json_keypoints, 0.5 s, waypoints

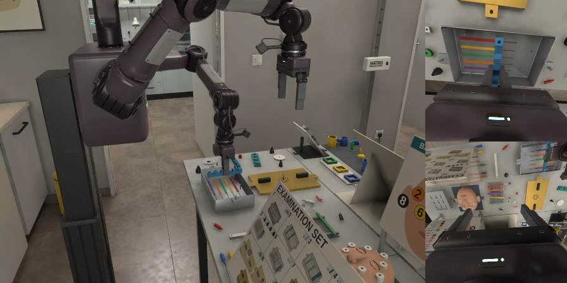R 535 -203 450, 0 0 -100, 0 100 0, 110. L 415 87 98, 0 0 -100, 2 -100 0, 13. Base. Camera 142 -1073 709, 18 91 -38, 98 -20 -3
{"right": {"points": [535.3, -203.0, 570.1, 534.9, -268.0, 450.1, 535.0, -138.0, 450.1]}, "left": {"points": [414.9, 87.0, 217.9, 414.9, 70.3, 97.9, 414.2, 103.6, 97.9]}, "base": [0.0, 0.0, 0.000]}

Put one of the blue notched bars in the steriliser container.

{"right": {"points": [535.4, -203.1, 569.9, 535.2, -268.0, 449.9, 535.2, -138.0, 450.0]}, "left": {"points": [416.0, 89.8, 187.2, 415.9, 79.8, 67.2, 415.5, 99.8, 67.2]}, "base": [0.7, -0.5, 0.000]}
